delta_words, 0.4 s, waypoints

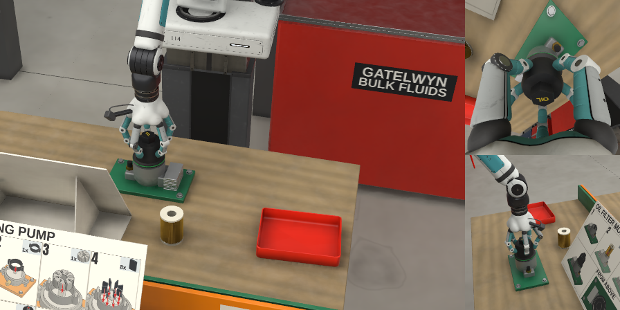R -170 1183 1615, 0 100 0, 46 0 89, 62, tips 0 -40 146, 38 -12 146, 23 32 146, -23 32 146, -37 -12 146. Base. Camera 1304, 2 60 80, 100 -4 0

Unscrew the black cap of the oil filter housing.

R right 1 tipaway 0 close 14t500533484i456511474m476464475r526463474l542512475 B500500500
